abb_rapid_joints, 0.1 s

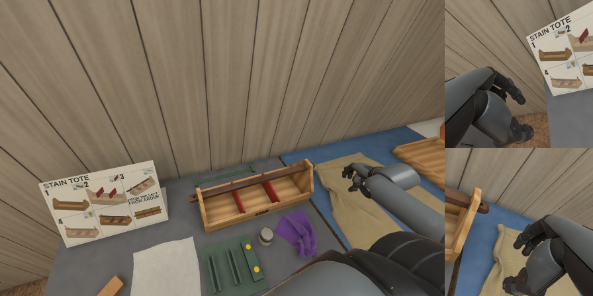R joints -46 53 23 102 39 -35 33, 295 -685 229, 4 -6 -100, 80 -60 7, 47, tips 17 15 124, 26 79 125, 6 78 124, -13 40 66. L joints -27 60 13 130 37 -65 41, 443 445 334, 0 -1 -100, -96 -28 0, 21, tips 17 -21 124, 26 -72 125, 6 -44 75, -13 -40 67. Torso joints 879. Base. Head -25 44. Camera 124 -35 838, 65 -30 -69, -42 -91 0
T_ROB_R: MoveAbsJ [-46.2,52.6,23.1,101.9,39.2,-35.4,33.1], vmax, fine, tool0;
T_ROB_R: g_MoveTo 47.1;
T_ROB_R: Set_thumb [16.9,14.8,123.6];
T_ROB_R: Set_index [26.5,79.2,125.1];
T_ROB_R: Set_middle [5.6,77.5,124.3];
T_ROB_R: Set_ring [-13.1,39.8,66.2];
T_ROB_L: MoveAbsJ [-27.4,59.8,12.6,129.6,37.4,-64.7,41.2], vmax, fine, tool0;
T_ROB_L: g_MoveTo 20.6;
T_ROB_L: Set_thumb [17.2,-20.8,124.1];
T_ROB_L: Set_index [25.8,-72.0,125.2];
T_ROB_L: Set_middle [5.6,-43.8,74.9];
T_ROB_L: Set_ring [-13.1,-40.0,66.7];
Set_torso [878.7];
Set_base [0.0,0.0,0.0];
Set_head [-25.1,44.0];

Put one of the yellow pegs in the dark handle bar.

T_ROB_R: g_MoveTo 59.1;
T_ROB_R: Set_thumb [16.9,-5.7,123.7];
T_ROB_R: Set_index [28.5,98.8,125.2];
T_ROB_R: Set_middle [5.6,47.3,94.0];
T_ROB_R: Set_ring [-13.3,39.6,66.1];
T_ROB_L: g_MoveTo 20.1;
T_ROB_L: Set_thumb [17.4,-20.8,124.1];
T_ROB_L: Set_index [26.1,-72.1,125.3];
T_ROB_L: Set_middle [5.6,-43.9,74.7];
T_ROB_L: Set_ring [-13.1,-40.0,67.0];
